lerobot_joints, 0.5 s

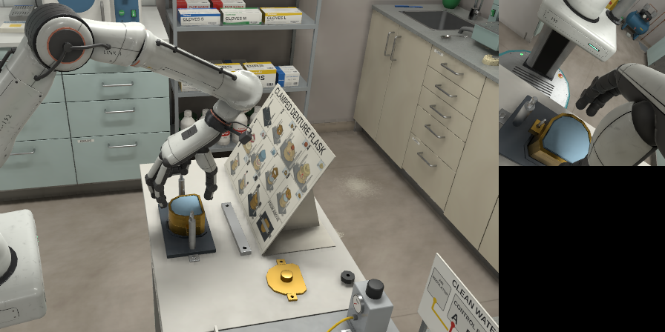R joints -7 34 85 -29 118 154, 532 77 103, 1 2 -100, -99 16 -1, 90, tips 21 11 177, 34 122 178, 9 122 178, -14 57 94, -30 56 85. Torso joints 522. Base. Camera 225 -909 824, 37 77 -52, 91 -40 6
{"j1.pos": -6.8, "j2.pos": 34.0, "j3.pos": 85.4, "j4.pos": -29.3, "j5.pos": 117.7, "j6.pos": 153.9, "grip.pos": 66, "thumb_x.pos": 21.5, "thumb_y.pos": 10.6, "thumb_z.pos": 176.6, "index_x.pos": 34.0, "index_y.pos": 121.9, "index_z.pos": 178.0, "middle_x.pos": 9.1, "middle_y.pos": 122.3, "middle_z.pos": 177.9, "ring_x.pos": -13.9, "ring_y.pos": 57.0, "ring_z.pos": 93.9, "little_x.pos": -30.0, "little_y.pos": 55.5, "little_z.pos": 84.5, "t1.pos": 522.1, "forward.pos": 0.0, "left.pos": 0.0, "turn_left.pos": 0.0}

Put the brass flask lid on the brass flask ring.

{"j1.pos": -5.2, "j2.pos": 32.3, "j3.pos": 86.3, "j4.pos": -47.3, "j5.pos": 120.1, "j6.pos": 128.7, "grip.pos": 38, "thumb_x.pos": 21.5, "thumb_y.pos": 29.9, "thumb_z.pos": 176.7, "index_x.pos": 33.9, "index_y.pos": 99.8, "index_z.pos": 178.1, "middle_x.pos": 9.1, "middle_y.pos": 100.3, "middle_z.pos": 178.0, "ring_x.pos": -13.9, "ring_y.pos": 57.3, "ring_z.pos": 94.0, "little_x.pos": -30.5, "little_y.pos": 55.8, "little_z.pos": 83.8, "t1.pos": 522.1, "forward.pos": -0.1, "left.pos": -0.2, "turn_left.pos": 0.0}
